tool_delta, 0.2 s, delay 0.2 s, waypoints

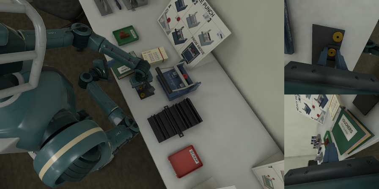R -109 851 533, 53 38 75, 15 83 -53, 0. L 40 924 420, 0 100 1, -93 0 -38, 24. Base. Camera 1745, 5 93 38, 100 -5 0

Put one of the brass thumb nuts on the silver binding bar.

R500500500500500500501 L477497465500500500476 B500500500
